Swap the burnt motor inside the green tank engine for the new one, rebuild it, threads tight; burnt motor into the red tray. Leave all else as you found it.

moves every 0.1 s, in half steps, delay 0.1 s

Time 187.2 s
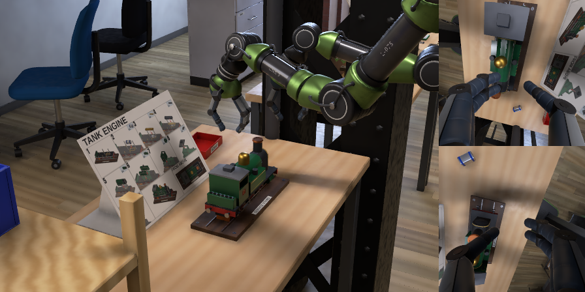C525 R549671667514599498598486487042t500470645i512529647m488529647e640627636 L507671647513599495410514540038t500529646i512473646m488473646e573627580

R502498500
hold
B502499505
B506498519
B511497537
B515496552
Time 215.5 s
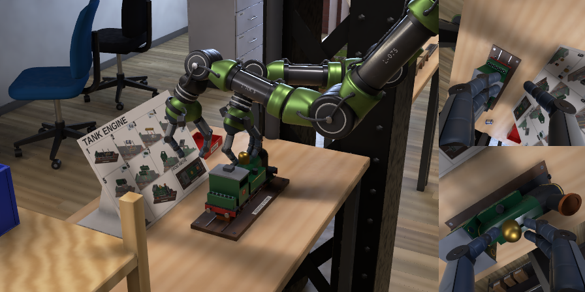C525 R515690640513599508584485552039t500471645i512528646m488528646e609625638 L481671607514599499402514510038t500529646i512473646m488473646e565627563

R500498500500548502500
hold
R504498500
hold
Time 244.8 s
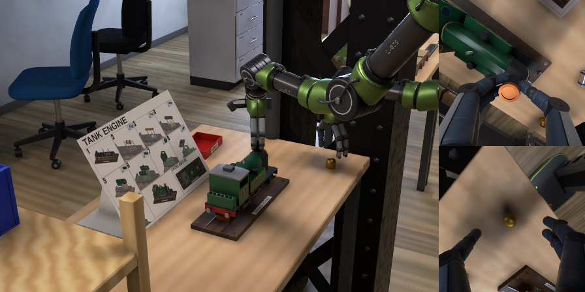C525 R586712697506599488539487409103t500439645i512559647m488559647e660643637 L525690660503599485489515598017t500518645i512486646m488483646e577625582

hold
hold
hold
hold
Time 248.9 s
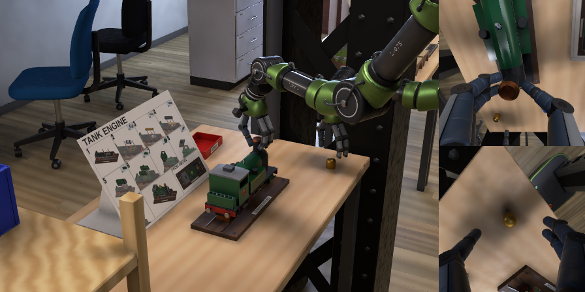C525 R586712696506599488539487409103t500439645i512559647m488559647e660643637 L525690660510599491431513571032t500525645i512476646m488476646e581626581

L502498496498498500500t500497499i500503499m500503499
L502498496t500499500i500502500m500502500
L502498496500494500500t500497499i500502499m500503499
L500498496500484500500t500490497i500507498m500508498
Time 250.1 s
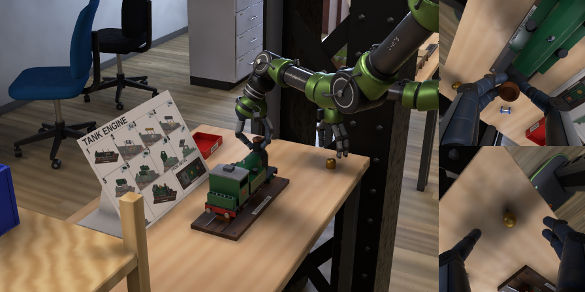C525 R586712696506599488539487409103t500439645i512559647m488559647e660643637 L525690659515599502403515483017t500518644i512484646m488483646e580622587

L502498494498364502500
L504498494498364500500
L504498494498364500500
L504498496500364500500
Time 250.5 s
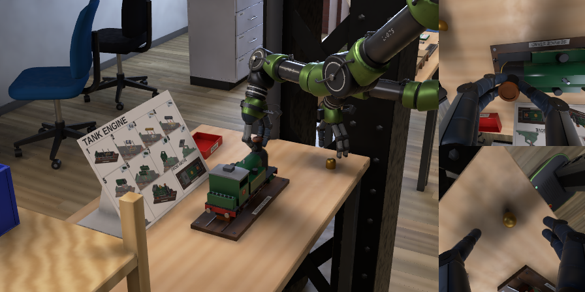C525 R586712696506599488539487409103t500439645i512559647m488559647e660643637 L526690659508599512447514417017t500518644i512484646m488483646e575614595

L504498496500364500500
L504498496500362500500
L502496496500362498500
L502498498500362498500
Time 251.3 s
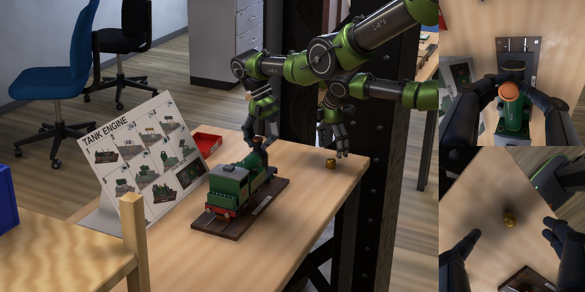C525 R586712697506599488539487409103t500439645i512559647m488559647e660643637 L526690659487599505588514454017t500517644i512484646m488483646e567607597

L500498498502362500500
L500498498502362500500
L498498498504362500500
L498498498504362500500
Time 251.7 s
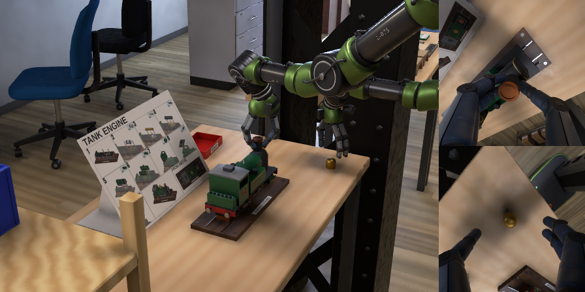C525 R586712697506599488539486409103t500439645i512559647m488559647e660643637 L526690660487599493593515533017t500518644i512484646m488483646e570615590

L498498496504362502500
L498498496502362502500
L498498496502362502500
L498498494502362502500
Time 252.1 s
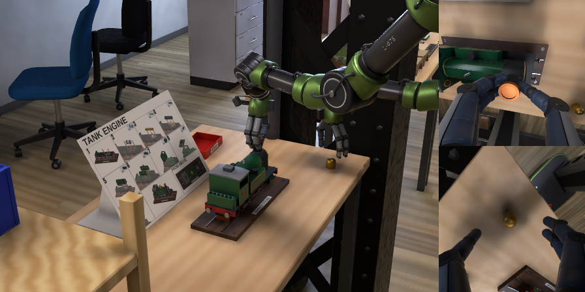C525 R586712697506599488539486409103t500439645i512559647m488559647e660643637 L526690660494599486548515586017t500518644i512484646m488483646e575622584

L498498496502370502500
L500498496502408504500
hold
L502498496502484502500
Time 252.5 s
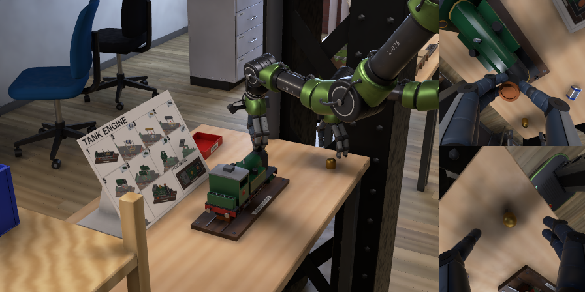C525 R586712697506599488539487409103t500439645i512559647m488559647e660643637 L525690660506599486466515593017t500518645i512485646m488484646e579626581

hold
hold
L502498496500506502500t500489496i500507498m500508497
L502498496500518502500t500496499i500502499m500503499
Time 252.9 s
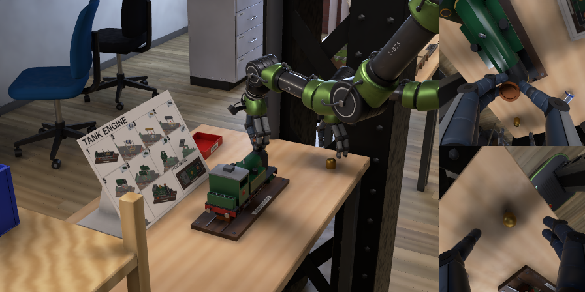C525 R586712696506599488539487409103t500439645i512559647m488559647e660643637 L525690660507599487459515590017t500518645i512485646m488484646e579626581

L504498496500556500500t500501500i500499500m500499500
L504498496500598500500t500502500i500498500m500498500
L504500496502626500500t500502500i500497500m500496500
L504500498504638500500t500502500i500496500m500495500
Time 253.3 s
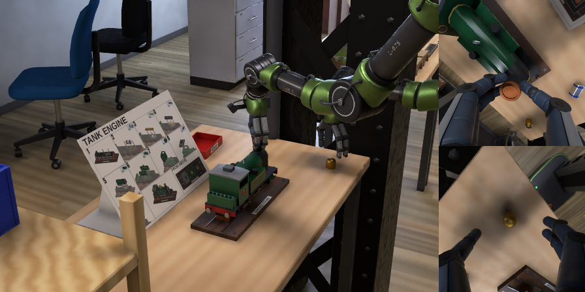C525 R586712696506599488539487409103t500439645i512559647m488559647e660643637 L526690659503599484485516598022t500522645i512484646m488483646e578625581

L504498500504640498500
L504496498504642498500t500501499m500498500
L502496498502640498500i500497500m500498500
L502496496502638498500t500501500i500497500m500498500
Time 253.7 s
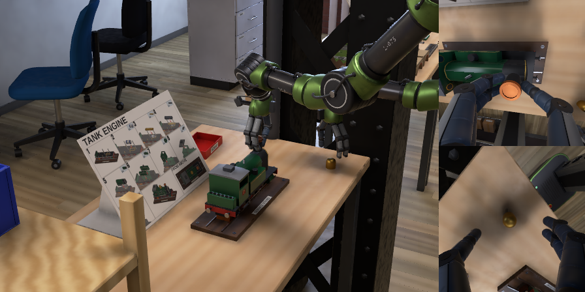C525 R586712696506599488539487409103t500439645i512559647m488559647e660643637 L526690659491599488563515577028t500524645i512480646m488478646e573621585

L502496496500638498500
L504496494500638498500
L502496494500638498500i500499500
L502498494500638498500
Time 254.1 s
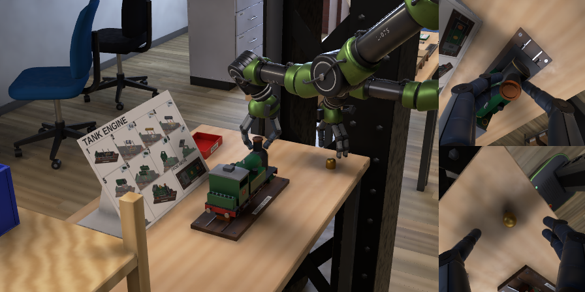C525 R586712696506599488539487409103t500439645i512559647m488559647e660643637 L526690659486599499599514504031t500525645i512477646m488477646e569613592

L500496494500640498500
L502496494498640500500
L500496494498638500500
L500498494500638500500
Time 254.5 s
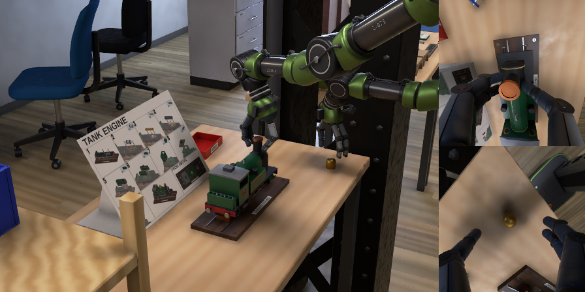C525 R586712696506599488539487409103t500439645i512559647m488559647e660643637 L526690659491599510569514429031t500525645i512477646m488477646e567605598

L498498494500638500500
L498498494500640500500
L498498496500640502500
L500498498500640502500
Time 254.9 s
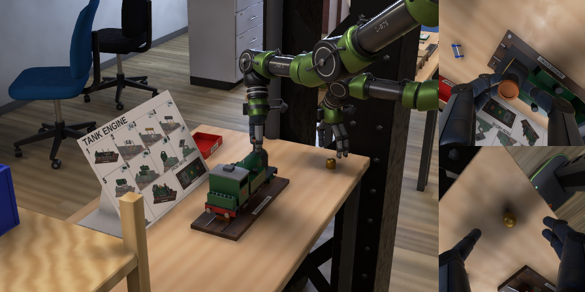C525 R586712697506599488539487409103t500439645i512559647m488559647e660643637 L525690659502599514493514401031t500525645i512477646m488476646e571609598

L500498498500638502500
L500498500500638500500
L500498500500638500500
L500500500502638502500
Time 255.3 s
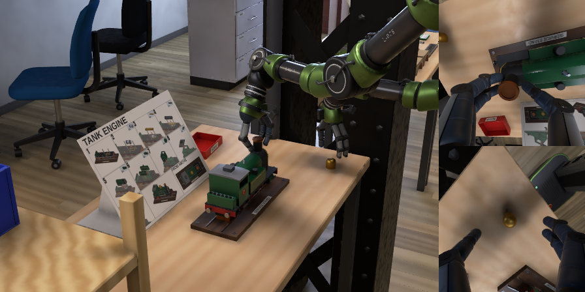C525 R586712696506599488539487409103t500439645i512559647m488559647e660643637 L525690659512599508422515439031t500525645i512477646m488476646e577617592

L500500500502638502500
L500500500502638500500
L502498500502638500500
L500498500502632500500
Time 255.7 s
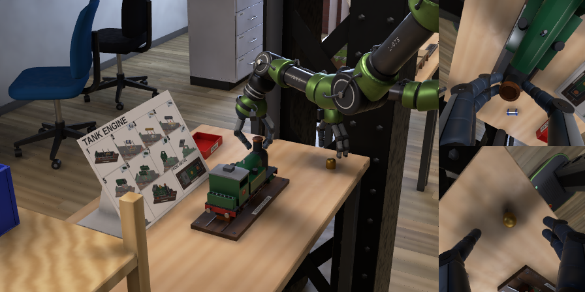C525 R586712696506599488539487409103t500439645i512559647m488559647e660643637 L525690659515599496403515518031t500525645i512477646m488476646e580624585

L500498498504592502500
L500496500504548502500
L500498498502514500500
hold
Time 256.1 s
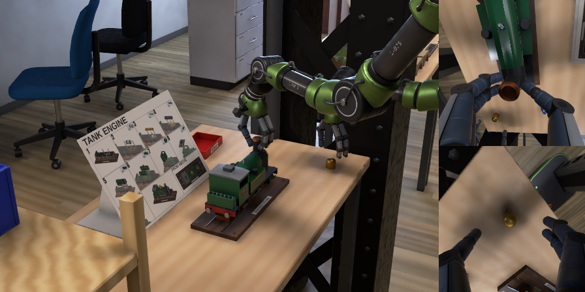C525 R586712696506599488539487409103t500439645i512559647m488559647e660643637 L525690660510599490430514570031t500525645i512477646m488476646e581626581

hold
L502498496t500497500i500503500m500504500
L502498496500498500500t500490500i500510500m500510500
L502498496500496500500t500497500i500502500m500503500
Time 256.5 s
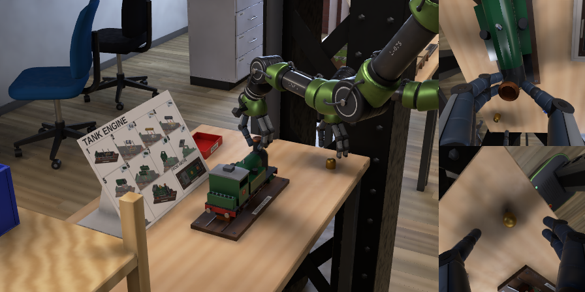C525 R586712696506599488539487409103t500439645i512559647m488559647e660643637 L525690660510599490431514571030t500524645i512477646m488477646e581626581

L502498496500494500500t500499500i500501500m500502500
L502498496500484500500t500499500i500500501m500501500
L502500496500468500500t500492498i500506499m500507498
L500500496500432500500t500486496i500511497m500511497
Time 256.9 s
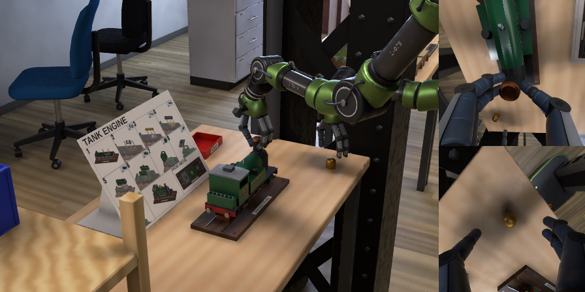C525 R586712696506599488539487409103t500439645i512559647m488559647e660643637 L525690659510599490428514568023t500521645i512481646m488481647e581626581

L500500494500398500500t500484494i500512496m500513496
L500498494500374500500i500510496m500512496
L500498492500366502500t500484493i500510496
L502498492500362502500t500485494m500512496
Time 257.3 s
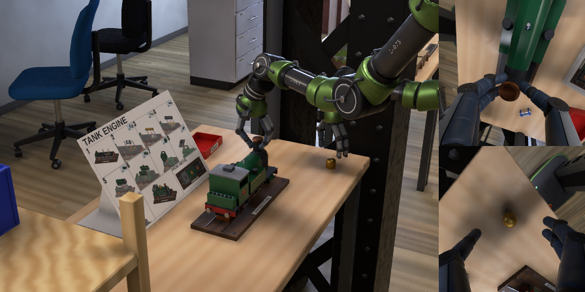C525 R586712697506599488539487409103t500439645i512559647m488559647e660643637 L525690659515599497404515523017t500518645i512484646m488483646e581625584

L502498492498362502500
L502498494498362500500m500513495
L504498494498364500500
L504498494498364500500
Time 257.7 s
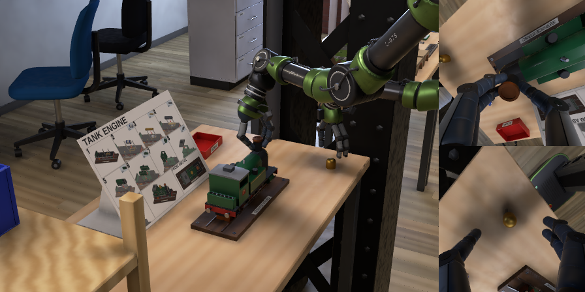C525 R586712697506599488539487409103t500439645i512559647m488559647e660643637 L525690659512599508418515444017t500518645i512484646m488483646e578619591

L504498494498364500500
L504498496500364500500
L504498496500364500500
L504496496500364498500
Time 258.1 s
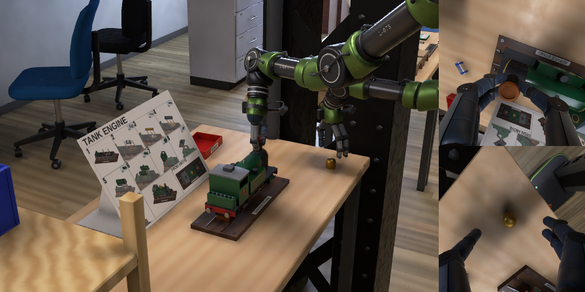C525 R586712696506599488539487409103t500439645i512559647m488559647e660643637 L526690659502599514485514402017t500518645i512484646m488483646e573610597

L504496496500364498500
L504498498500362498500
L502498498500362498500
L502498498500362498500
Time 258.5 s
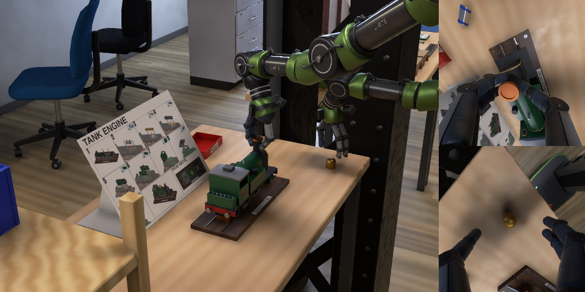C525 R586712697506599488539487409103t500439645i512559647m488559647e660643637 L526690659491599511562514423017t500518645i512484646m488483646e568606598

L502498498502362500500
L502498498502362500500
L500498500502362500500
L500498500502362500500
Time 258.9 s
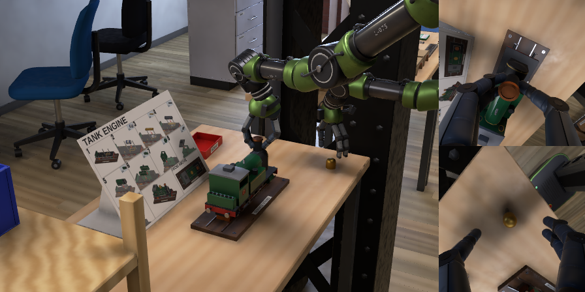C525 R586712697506599488539487409103t500439645i512559647m488559647e660643637 L526690659486599500599514493017t500518644i512484646m488483646e568611593

L498498498502362500500
L498498498502362502500
L498498498502362502500
L498498496502362502500
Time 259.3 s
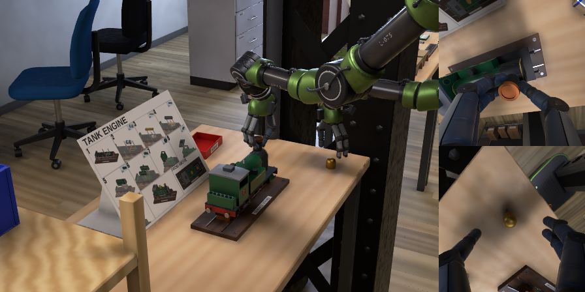C525 R586712697506599488539487409103t500439645i512559647m488559647e660643637 L526690660491599489572515568017t500518645i512484646m488483646e572619586

L498498496504362502500
L496498496504362504500
L498498496502370504500
L498498496502410504500
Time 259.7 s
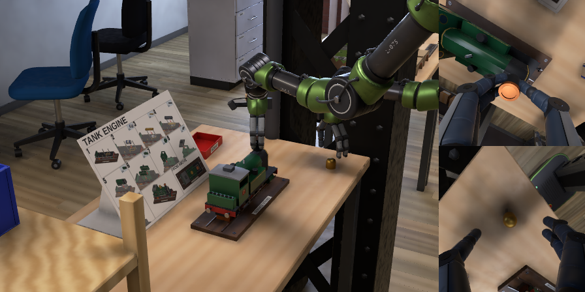C525 R586712697506599488539486409103t500439645i512559647m488559647e660643637 L526690660502599485498515599017t500518645i512484646m488484646e577625581

L500498496502454502500
hold
hold
hold
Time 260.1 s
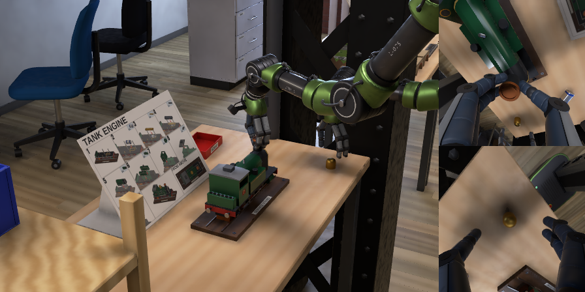C525 R586712696506599488539487409103t500439645i512559647m488559647e660643637 L525690660507599487459514590017t500518645i512484646m488484646e579626581

L502498496500506502500t500488496i500507498m500509497
L502498496500516502500t500496499i500503499m500503499
L504498496500552502500t500501500i500499500m500499500
L504498496500590502500t500502500i500498500m500498500
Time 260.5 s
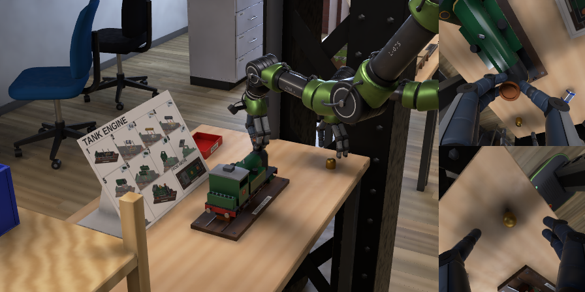C525 R586712696506599488539487409103t500439645i512559647m488559647e660643637 L526690660506599487464515592018t500519645i512484646m488484646e579626581

L504498496502618502500t500502500i500497500m500496500
L502498498502630502500t500502500i500496500m500495500
L502498498502632500500t500502499
L502496498502630500500
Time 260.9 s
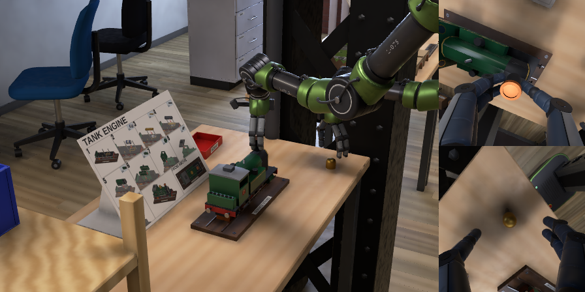C525 R586712696506599488539487409103t500439645i512559647m488559647e660643637 L526690659495599486531515594026t500523645i512480646m488480646e577624582

L502496498502630498500i500498500m500498500
L502498496502630498500t500500501i500498500m500498500
L502498496500630498500t500501501i500498500
L502498494500628500500i500498500
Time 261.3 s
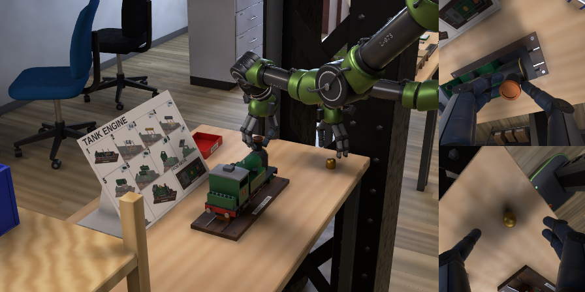C525 R586712696506599488539487409103t500439645i512559647m488559647e660643637 L526690659487599494588514544030t500524645i512478646m488477646e571618587

L504496494500628500500m500499500
L502496494500628498500
L502496494498630498500
L500496494498630500500
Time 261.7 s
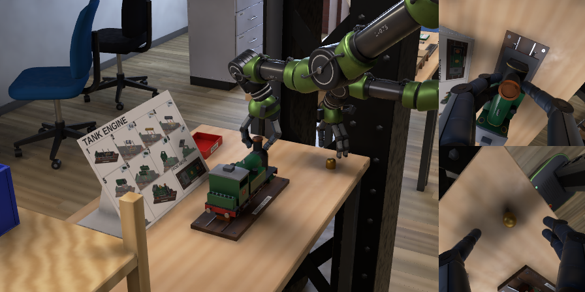C525 R586712696506599488539487409103t500439645i512559647m488559647e660643637 L526690659487599505594514469031t500525645i512476646m488476646e568611594

L500498494500630500500
L500498494500630500500
L500496496500630500500
L500496496498630500500
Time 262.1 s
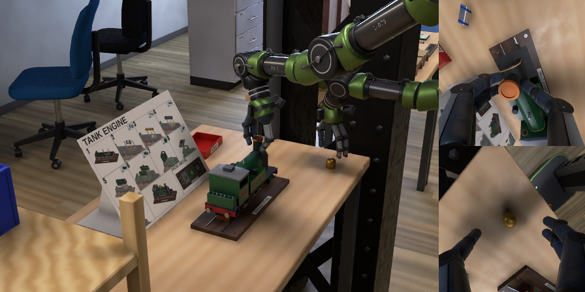C525 R586712697506599488539487409103t500439645i512559647m488559647e660643637 L526690659494599513544514412032t500525645i512476646m488476646e568606598

L498496496498628502500
L498498496500628502500
L500500496500630502500
L500498496500622500500
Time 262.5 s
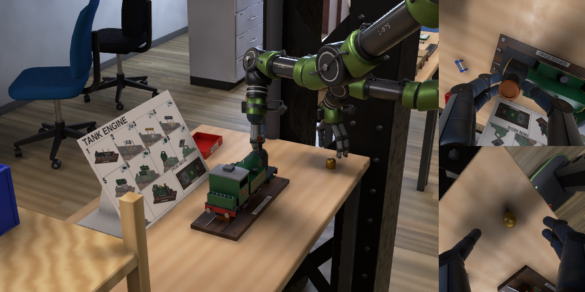C525 R586712697506599488539487409103t500439645i512559647m488559647e660643637 L525690659505599514469515406032t500525645i512476646m488476646e573611597

L500498496498586502500
L500498496500544502500
hold
hold
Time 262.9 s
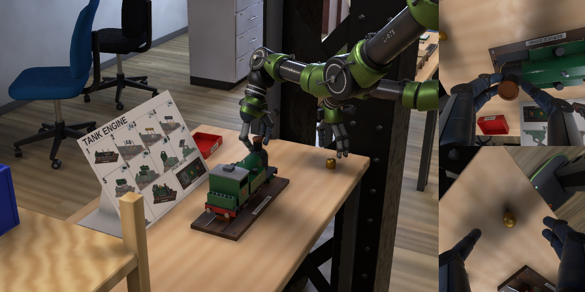C525 R586712696506599488539487409103t500439645i512559647m488559647e660643637 L525689659510599509429514431032t500525645i512476646m488476646e577616593

hold
L502498498t500496500i500503500m500504500
L502498500500498500500t500490500i500510500m500510500
L502498500500496500500t500496499i500502500m500503500
L502496498500492500500t500498500i500501500m500502500
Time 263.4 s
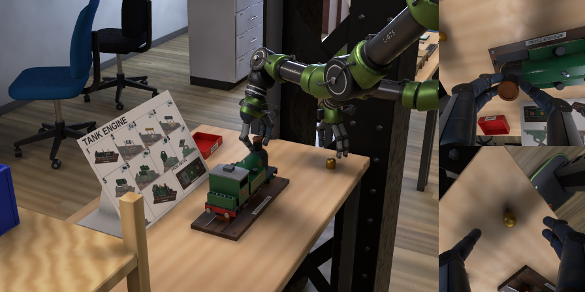C525 R586712697506599488539487409103t500439645i512559647m488559647e660643637 L525690659510599510429514431025t500521645i512479646m488480646e577617593

L502498496500484500500t500497499i500502499m500502499
L502498496502468500500t500490497i500507498m500507498
L502498496502432500500t500485494i500512496m500512496
L504498496502396498500t500484494i500512497m500513496
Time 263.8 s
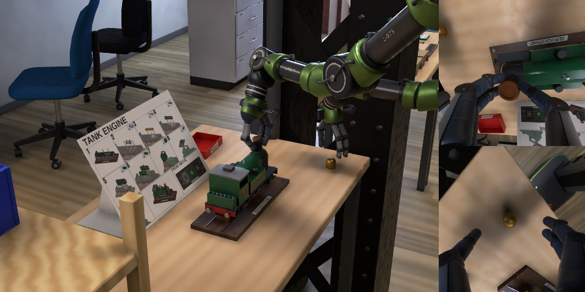C525 R586712696506599488539487409103t500439645i512559647m488559647e660643637 L525690659509599511436514424020t500518645i512482646m488482646e576616593

L506496496500372498500t500485494
L506496498498362498500i500510497
L506496498498360498500m500511496
L506496498500360498500
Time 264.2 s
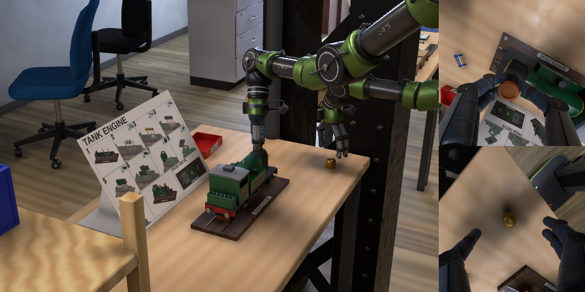C525 R586712696506599488539487409103t500439645i512559647m488559647e660643637 L526690659500599515498515401017t500518645i512483646m488483646e572609598

L504496500500360498500
L504496500500360498500
L504496500500360498500
L502498502500360498500
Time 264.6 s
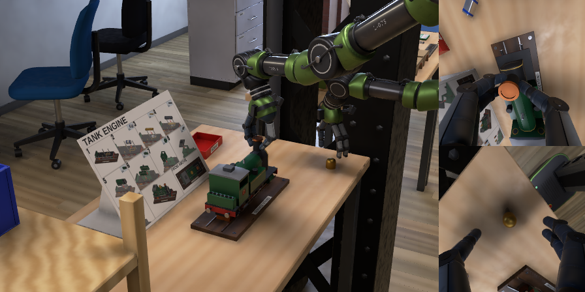C525 R586712696506599488539487409103t500439645i512559647m488559647e660643637 L526690659489599509573514433017t500518645i512483646m488483646e567606598

L502498502502360498500
L500496502502360500500
L500498502502358500500
L498498502502358500500
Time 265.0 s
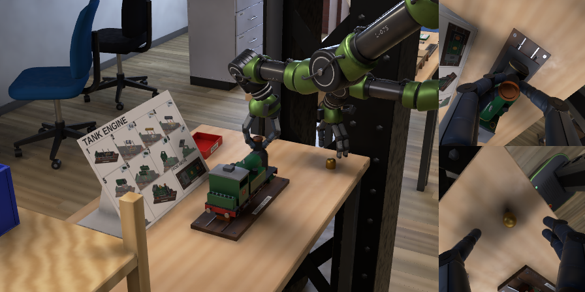C525 R586712696506599488539487409103t500439645i512559647m488559647e660643637 L526689659486599498598514510017t500517645i512483646m488483646e569613592

L498498500502360500500
L498498500502360500500
L498498498502362500500
L498498498502360500500
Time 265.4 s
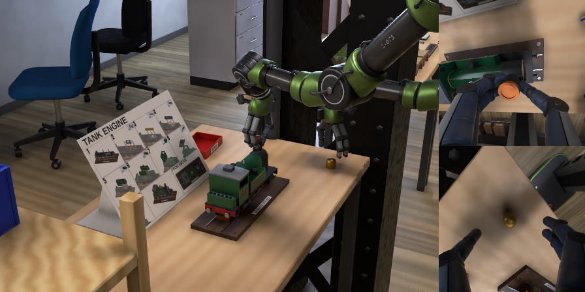C525 R586712697506599488539487409103t500439645i512559647m488559647e660643637 L526689660492599487557515581017t500517645i512483646m488483646e573621585

L498498496502360502500
L498496498502368502500
L500494498502408502500
L500492498
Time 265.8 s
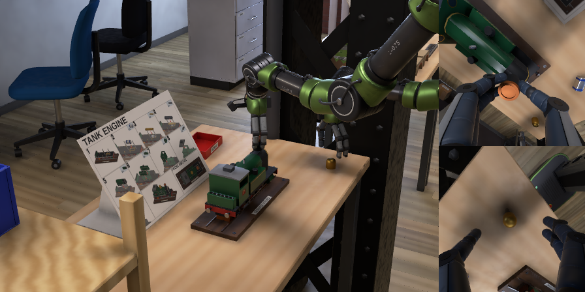C525 R586712697506599488539487409103t500439645i512559647m488559647e660643637 L526689660504599486478515597017t500517645i512483646m488483646e579626581

L500492496
hold
hold
hold
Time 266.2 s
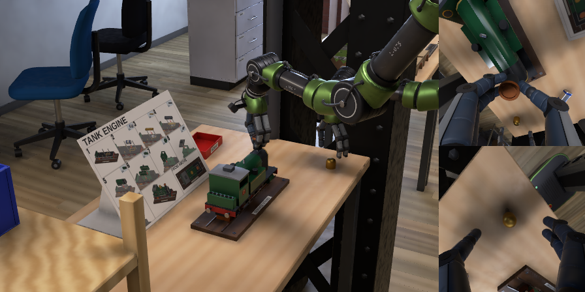C525 R586712696506599488539487409103t500439645i512559647m488559647e660643637 L525688660506599488459514590017t500517644i512483646m488483646e580626580

R496476494 L502486496t500486495i500511496
R489452485500498502500 L502474492
R470428466502492502500 L504464464
R451420447502488502500 L508466430
